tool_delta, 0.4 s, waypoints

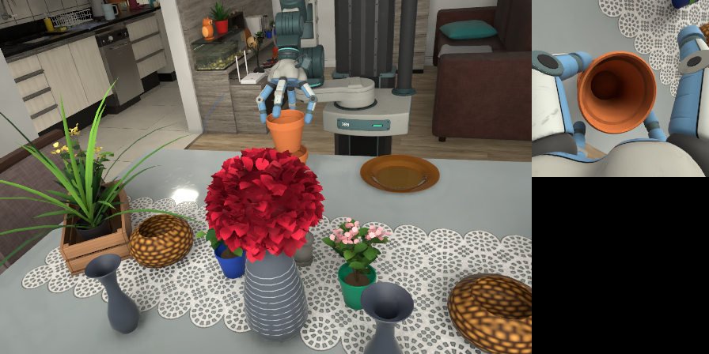R 9 423 1048, -14 87 -48, -96 0 28, 103, tips 0 -61 157, 99 0 155, 0 61 158, -99 0 155. Camera 1409, -6 50 86, 99 11 0

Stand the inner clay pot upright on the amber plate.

R501497498500500499485t500509499i498500501m500485499r501500501
